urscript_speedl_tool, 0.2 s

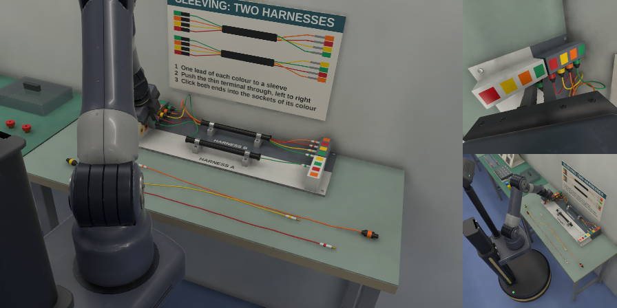R -200 648 1131, 18 87 46, 30 -50 81, 14. Base. Camera 691, 3 55 83, 100 -6 0

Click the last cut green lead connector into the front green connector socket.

speedl(in_tool([-0.042, -0.001, 0.000, 0.03, -0.08, -0.01]), a=5)
rq_move(255)
set_base([0.000, 0.001, 0.01])
